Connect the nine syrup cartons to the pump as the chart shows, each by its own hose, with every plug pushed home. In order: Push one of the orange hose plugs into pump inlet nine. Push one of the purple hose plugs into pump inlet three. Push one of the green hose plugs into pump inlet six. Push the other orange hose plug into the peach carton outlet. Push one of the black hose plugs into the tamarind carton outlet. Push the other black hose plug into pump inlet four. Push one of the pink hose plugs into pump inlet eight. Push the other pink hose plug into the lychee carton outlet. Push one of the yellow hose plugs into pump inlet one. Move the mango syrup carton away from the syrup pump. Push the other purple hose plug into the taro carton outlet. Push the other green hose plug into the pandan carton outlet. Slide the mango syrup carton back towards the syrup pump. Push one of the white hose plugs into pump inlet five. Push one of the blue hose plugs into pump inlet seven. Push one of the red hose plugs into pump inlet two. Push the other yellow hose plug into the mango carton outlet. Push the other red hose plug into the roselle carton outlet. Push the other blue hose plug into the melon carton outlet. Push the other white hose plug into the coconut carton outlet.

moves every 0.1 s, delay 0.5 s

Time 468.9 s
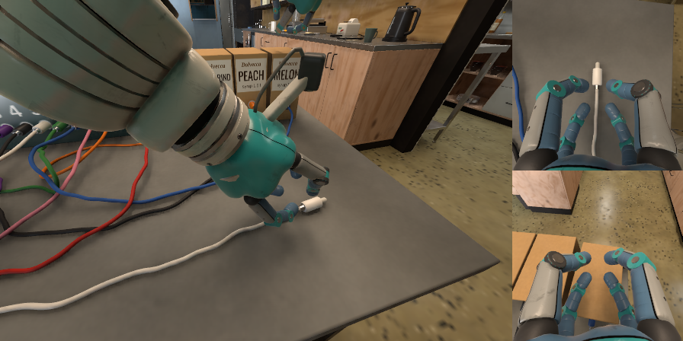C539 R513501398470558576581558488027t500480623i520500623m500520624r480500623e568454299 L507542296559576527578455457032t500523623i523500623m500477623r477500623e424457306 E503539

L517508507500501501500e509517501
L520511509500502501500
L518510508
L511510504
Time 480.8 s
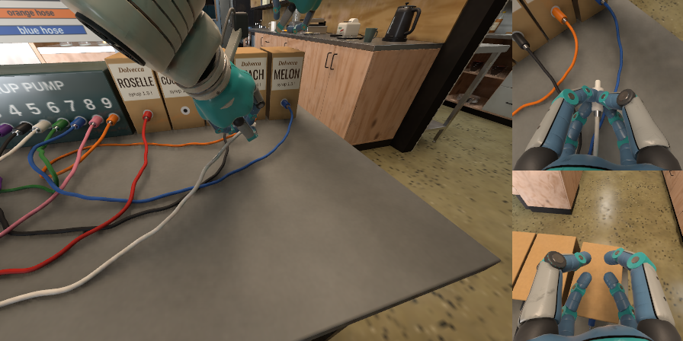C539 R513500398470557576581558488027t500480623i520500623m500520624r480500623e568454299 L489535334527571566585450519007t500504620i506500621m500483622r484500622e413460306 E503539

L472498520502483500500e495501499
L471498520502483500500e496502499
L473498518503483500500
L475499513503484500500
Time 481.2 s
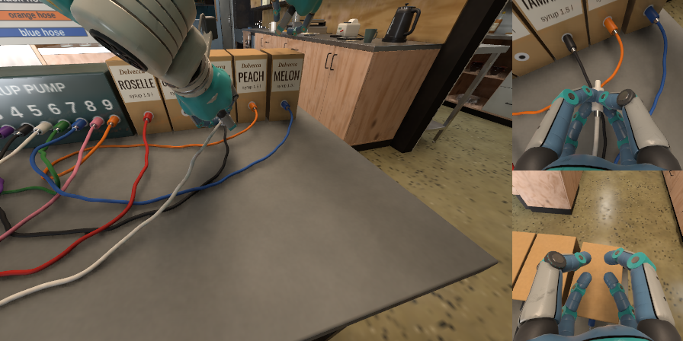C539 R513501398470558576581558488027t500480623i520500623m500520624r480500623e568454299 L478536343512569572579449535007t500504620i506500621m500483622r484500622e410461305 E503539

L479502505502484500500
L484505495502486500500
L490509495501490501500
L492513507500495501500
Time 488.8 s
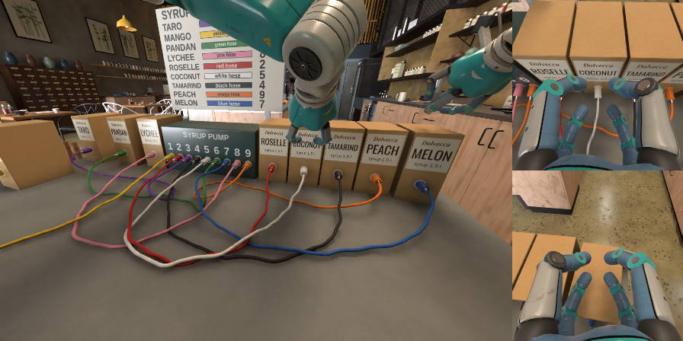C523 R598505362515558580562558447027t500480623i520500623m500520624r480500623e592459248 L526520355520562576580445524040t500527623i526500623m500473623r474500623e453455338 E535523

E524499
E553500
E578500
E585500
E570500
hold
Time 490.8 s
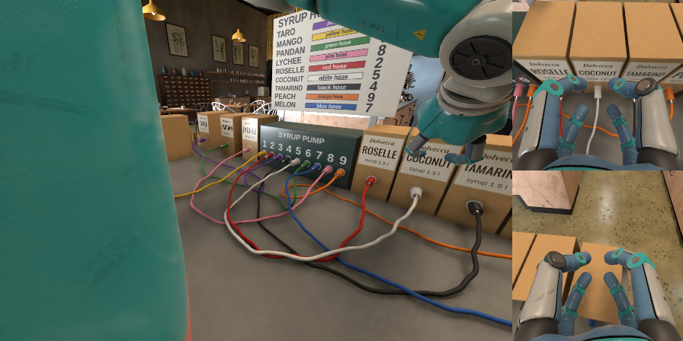C523 R644506307547558567534558426027t500480623i520500623m500520624r480500623e590459206 L575520331550562560582445488040t500527623i526500623m500473623r474500623e502455346 E560523

done
